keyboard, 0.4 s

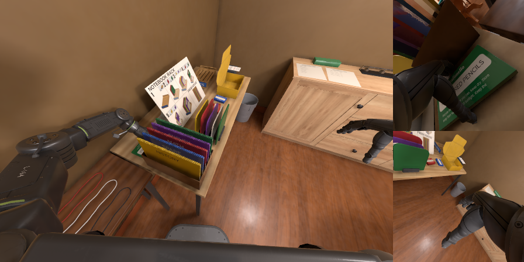R 451 312 214, 0 100 0, 5 0 100, 81, tips 13 -10 103, 18 89 104, 3 90 105, -11 90 102, -24 88 86. L -264 603 424, 8 98 16, -92 1 39, 81, tips 13 19 99, 18 -101 96, 3 -99 100, -11 -98 98, -23 -94 81. Base. Head 3 50. Camera 608, 0 76 65, 100 0 0

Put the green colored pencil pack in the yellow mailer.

L> r7 x1 thumb 1 -20 6 index 0 5 3 middle 0 5 1
